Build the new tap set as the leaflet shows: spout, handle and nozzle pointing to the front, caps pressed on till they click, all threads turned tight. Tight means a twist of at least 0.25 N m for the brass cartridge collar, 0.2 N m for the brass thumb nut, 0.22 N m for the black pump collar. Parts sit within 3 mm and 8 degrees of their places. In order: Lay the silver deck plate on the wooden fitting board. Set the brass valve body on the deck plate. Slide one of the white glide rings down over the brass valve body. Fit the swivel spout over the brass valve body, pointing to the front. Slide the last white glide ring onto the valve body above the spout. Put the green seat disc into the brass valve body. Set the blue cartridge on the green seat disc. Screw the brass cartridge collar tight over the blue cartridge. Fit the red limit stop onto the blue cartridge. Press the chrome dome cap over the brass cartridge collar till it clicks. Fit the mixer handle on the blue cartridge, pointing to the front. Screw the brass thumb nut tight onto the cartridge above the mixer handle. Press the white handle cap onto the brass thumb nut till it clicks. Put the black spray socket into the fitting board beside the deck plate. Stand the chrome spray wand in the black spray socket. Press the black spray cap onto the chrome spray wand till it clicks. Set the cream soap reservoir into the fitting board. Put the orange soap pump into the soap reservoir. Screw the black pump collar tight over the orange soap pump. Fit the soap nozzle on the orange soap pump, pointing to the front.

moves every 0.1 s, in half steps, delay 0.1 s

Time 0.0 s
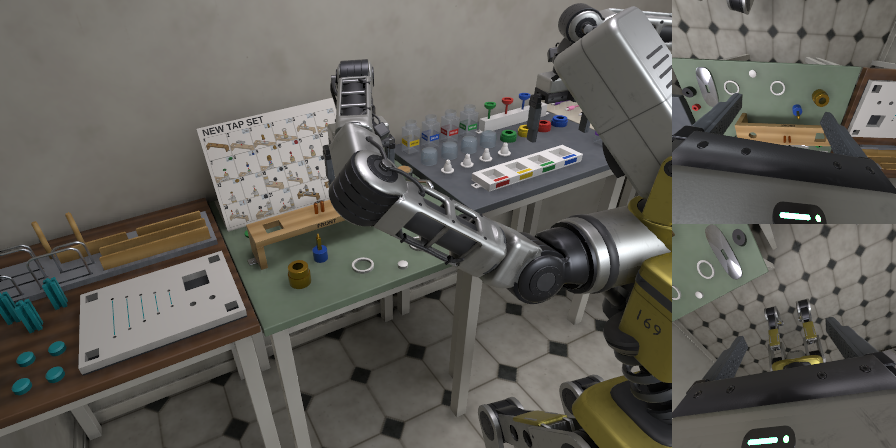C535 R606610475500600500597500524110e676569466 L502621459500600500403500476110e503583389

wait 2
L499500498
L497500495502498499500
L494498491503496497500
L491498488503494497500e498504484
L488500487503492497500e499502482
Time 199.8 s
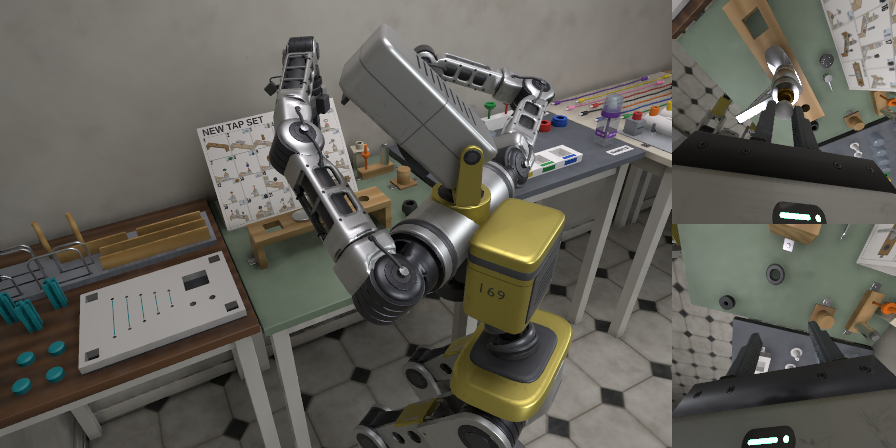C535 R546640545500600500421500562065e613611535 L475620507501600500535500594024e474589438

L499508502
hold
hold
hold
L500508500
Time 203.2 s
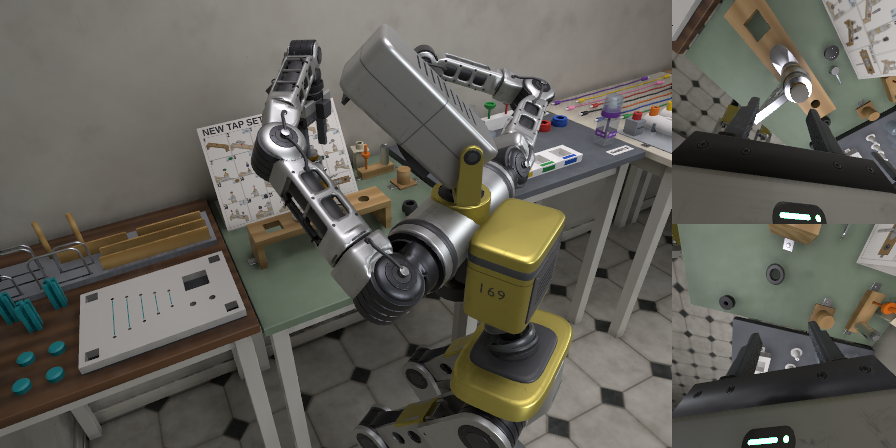C535 R546640545500600500421500562065e613611535 L477620498500600502551498586069e465587429

L538580419498556499500e438532446
L540588425498558499500e447540458
L537580436498552499500e459538472
L529564453498540499500e473532483
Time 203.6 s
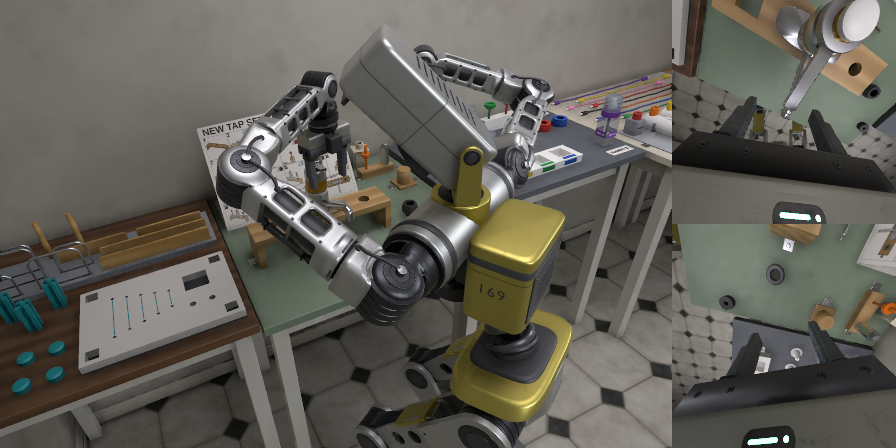C535 R546640545500600500421500562065e613611535 L485634481500600501581500559074e452592417

L519544470498524499500
L509526487498510501500
L503520497500504500500
L500528500
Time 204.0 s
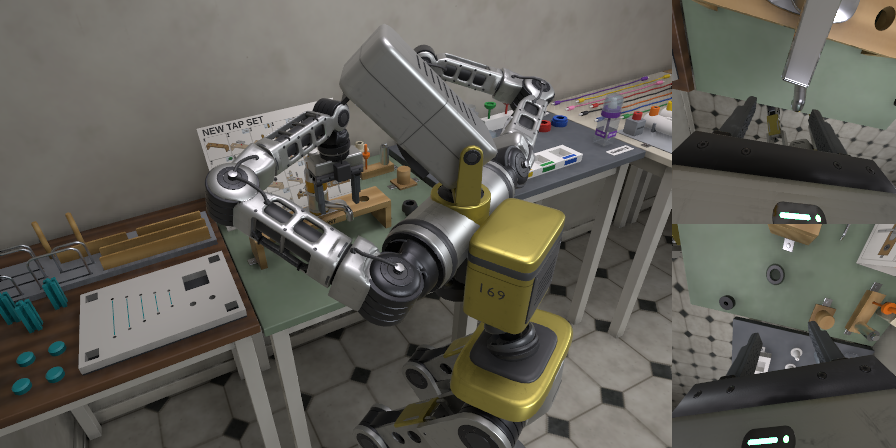C535 R546640545500600500421500562065e613611535 L489644474500600500591500541074e448597415

L498534501
L500532500
L500522500
hold
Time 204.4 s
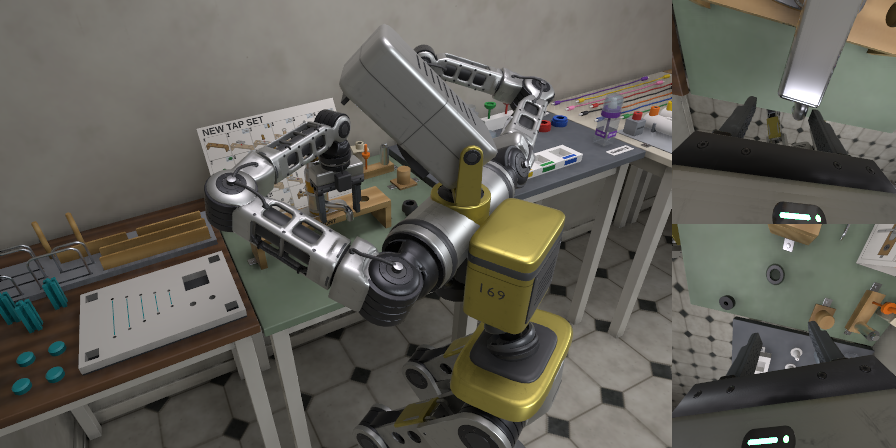C535 R546640545500600500421500562065e613611535 L489650474500600500591500541074e447601415

hold
L500500500500500500460
L500500500500500500460
L500500500500500500460
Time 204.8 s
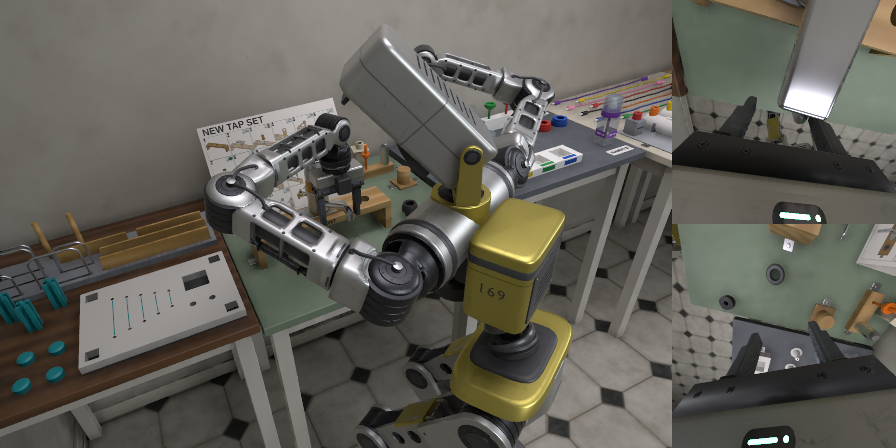C535 R546640545500600500421500562065e613611535 L489652474500600500591500541066e447601416

L500500500500500500480
hold
hold
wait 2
R500504485500492500500 L500500500500500500510
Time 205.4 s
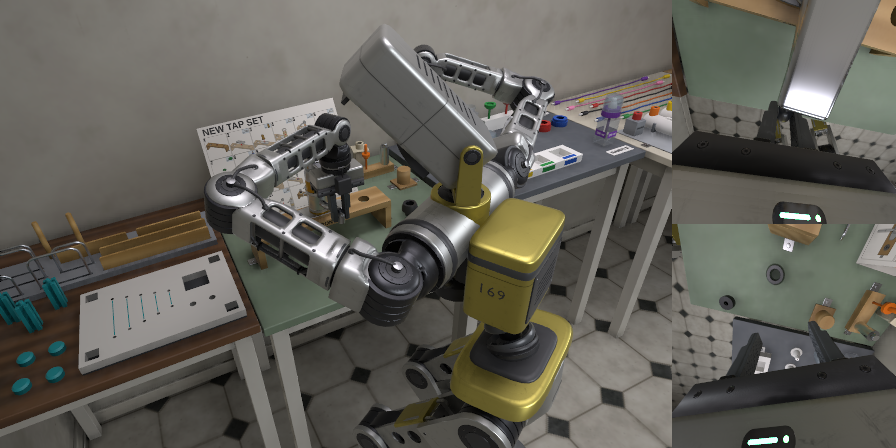C535 R546640545500600500421500562065e613611535 L489652474500600500591500541018e447601416

R499512471500484500496 L500496500
R489540466500474500500 L500478500
R479572466500464500500 L499456498500498500500
R475592467500460500500 L491442490500494500500e506468484
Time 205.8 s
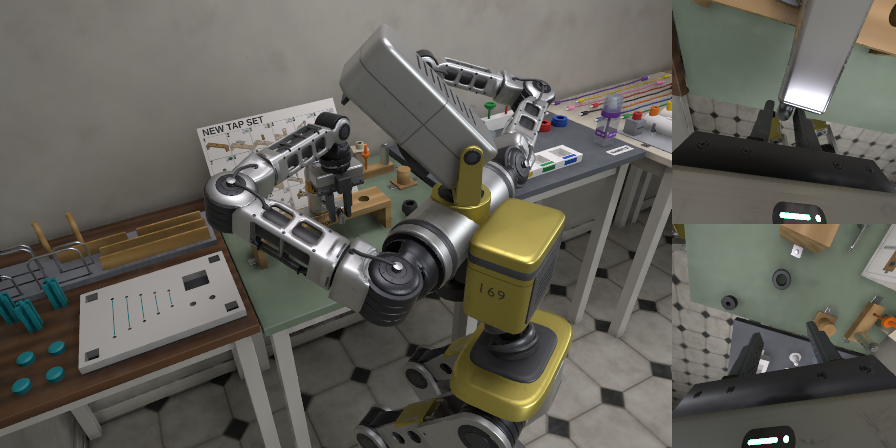C535 R545644540500600500415500553061e613612535 L489650474500600500591500541028e447601415

R473596470500460500500 L477438477500490500500e499468467
R474594472501462502500 L453456450500486500500e481484439
R475588476499464502497e484518510 L432478425500482500500e465504410
R480568480498472501497e484518510 L422494411500480500500e465512393
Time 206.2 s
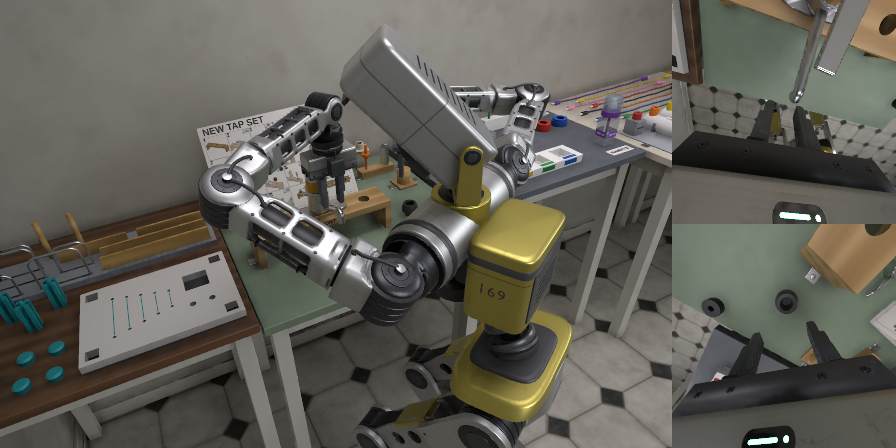C535 R540664534500600500403500526061e611615536 L484638468500600500588500547028e446595408

R489548489500480500500 L422500409498480499500e472518389
R495526495 L422502411498480499500e481522391
R498514499 L422502411498480501500
R500506500500500500500 L422502411501480502500
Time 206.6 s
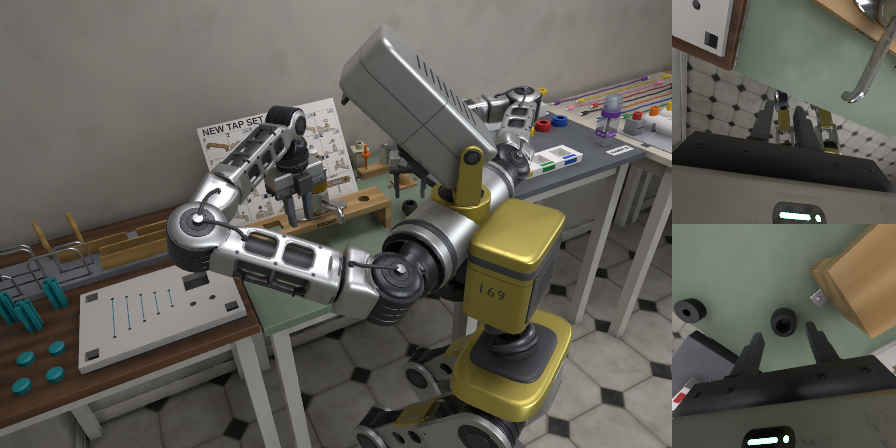C535 R537675531500600500401500510058e609617538 L467638449501600500580499560028e440599384

L422504411500480500500
L420506410498480501500
L420506412498480501500e519532410
L422506411498480501500e527526414
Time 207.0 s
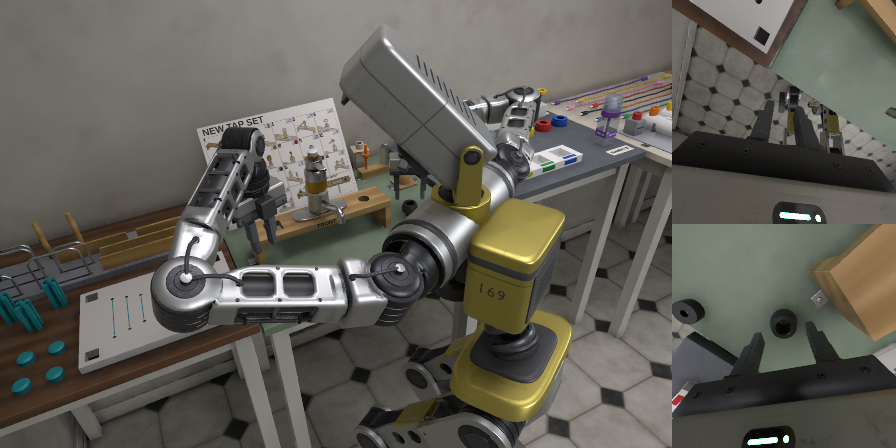C535 R537676531500600500400500510058e608617538 L451638430501600500570499571028e440607362

L422506411500480500500
L423508413500480500500
L426510416498480501500
L440510431499484502500
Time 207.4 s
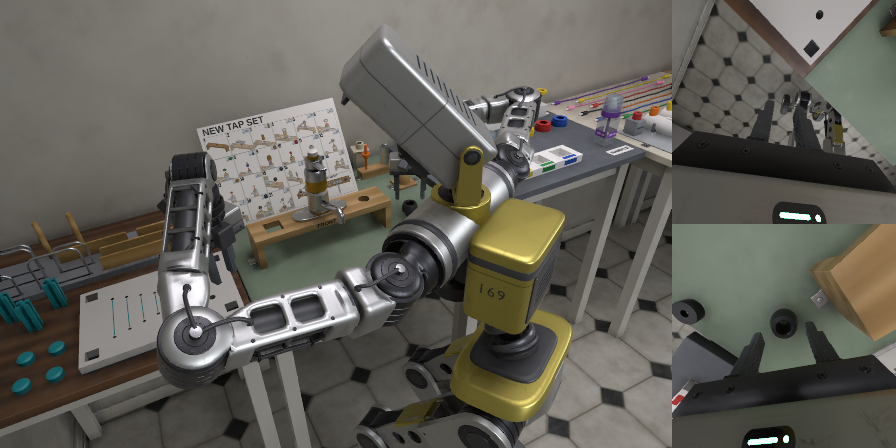C535 R537676531500600500401500510058e609617538 L434640411501600501559499581028e446613345

L455510450499490502500
L474510474498494501500
L490508492
L498506501
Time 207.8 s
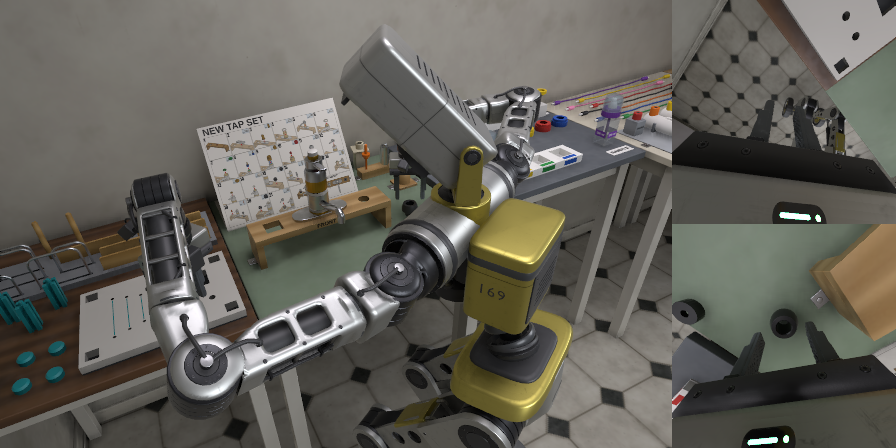C535 R537676531500600500401500510058e609617538 L424642400501600500551499586028e450617339

L500502500501500502500
hold
hold
R499516498
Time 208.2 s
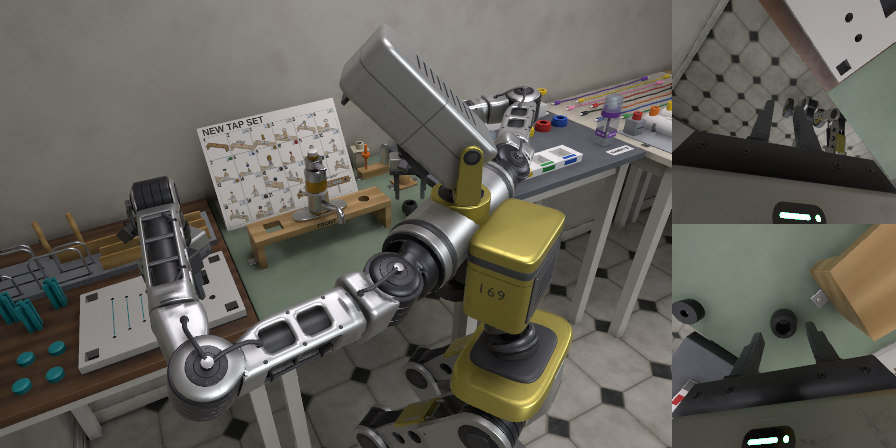C535 R537676531500600500401500510058e608617538 L424643399500600500551500586028e450617339

R499532498
R500536500 L501500502
R500532500
R500526500
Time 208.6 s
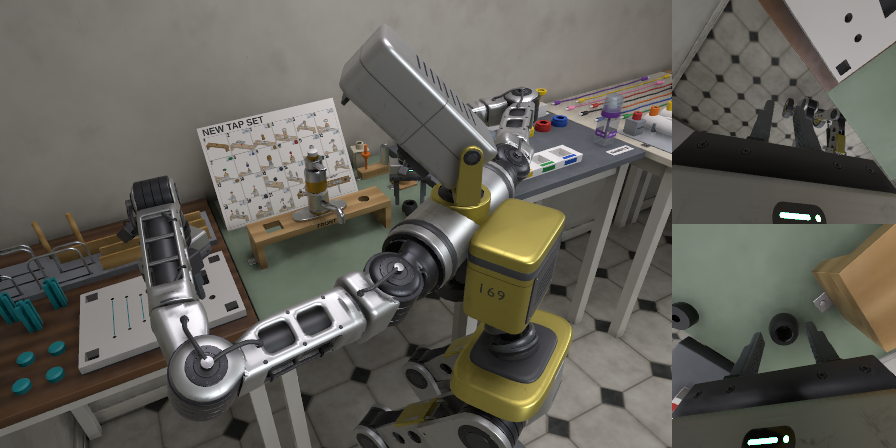C535 R537681531500600500401500510058e608618538 L424643399500600500551500586028e450617339

R500520500
hold
hold
R500500500
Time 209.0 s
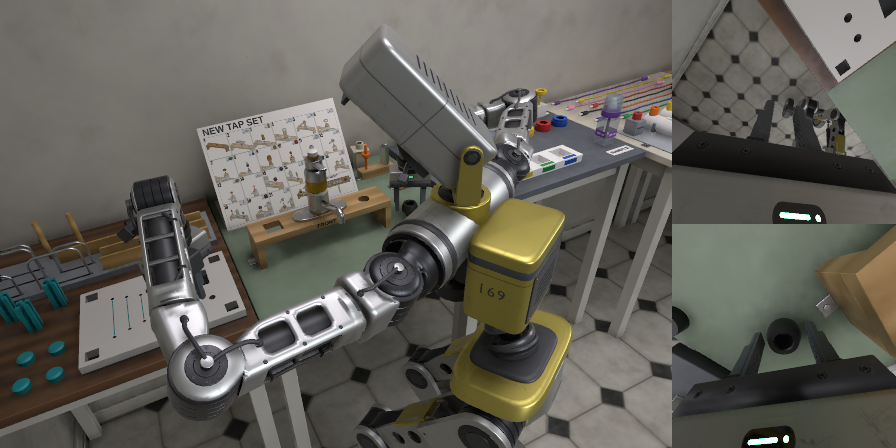C535 R537685531500600500401500510058e607619539 L424643400500600500551500586028e450617339

R500500500500500500481
hold
hold
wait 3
R496478499
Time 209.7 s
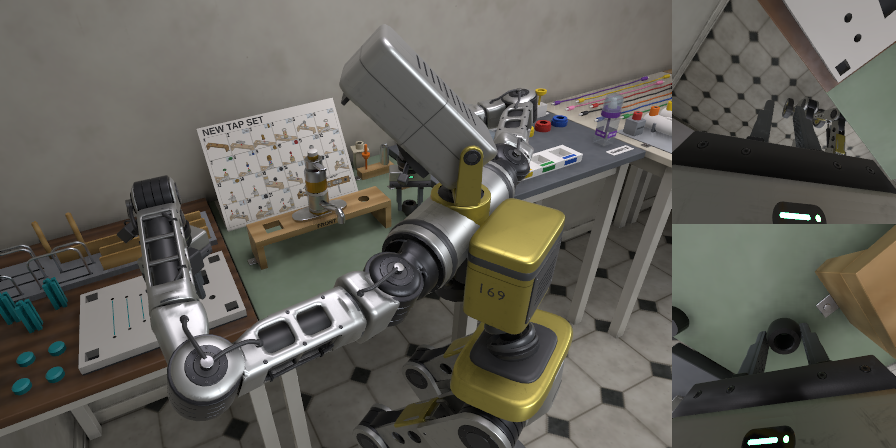C535 R537685531500600500401500510044e607619539 L424643400500600500551500586028e450617339

R487450499
R474420497
R463404493
R444402486
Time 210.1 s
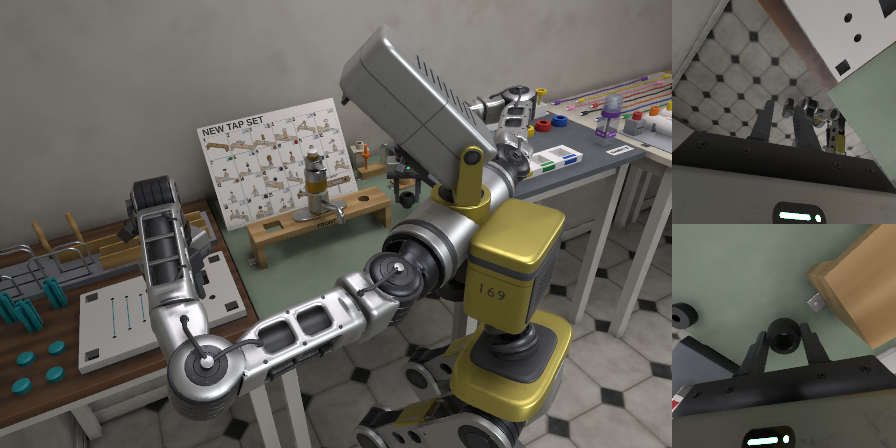C535 R534676531500600500401500510044e605616539 L424643400500600500551500586028e450617339

R426416479
R407446469
R397476464
R410500464
